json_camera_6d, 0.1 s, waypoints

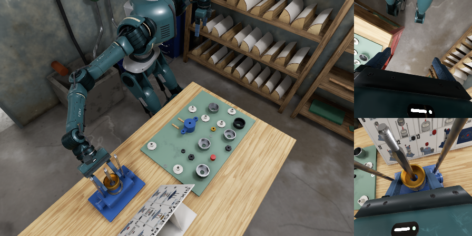R -250 239 834, 56 78 26, -63 61 -49, 58. L 132 -496 1220, -2 61 79, 41 -72 56, 110. Base. Camera 937, 2 -61 -79
{"right": {"position": [-0.250, 0.239, 0.834], "rotation": [0.538, -0.114, -0.835, -0.627, 0.609, -0.486], "gripper": 0.058}, "left": {"position": [0.132, -0.496, 1.220], "rotation": [-0.913, -0.337, 0.230, 0.407, -0.720, 0.562], "gripper": 0.110}, "base": [0.000, 0.000, 0.000]}

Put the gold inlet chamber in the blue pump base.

{"right": {"position": [-0.250, 0.248, 0.846], "rotation": [0.532, -0.109, -0.840, -0.639, 0.599, -0.482], "gripper": 0.048}, "left": {"position": [0.132, -0.496, 1.220], "rotation": [-0.913, -0.337, 0.230, 0.408, -0.719, 0.562], "gripper": 0.110}, "base": [0.000, 0.000, 0.000]}
